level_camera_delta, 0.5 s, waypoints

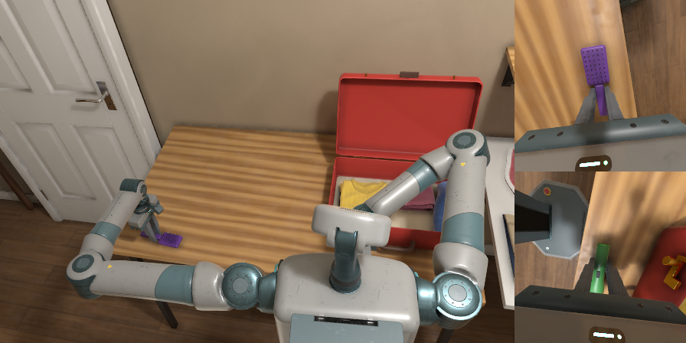R 190 1274 758, 0 100 0, 11 0 99, 27. L -525 1275 944, 0 100 0, -33 0 -95, 21. Base. Camera 2050, -8 72 69, 99 11 0

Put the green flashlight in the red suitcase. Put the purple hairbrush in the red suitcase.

R502469500500502500495 L503476501500500500495
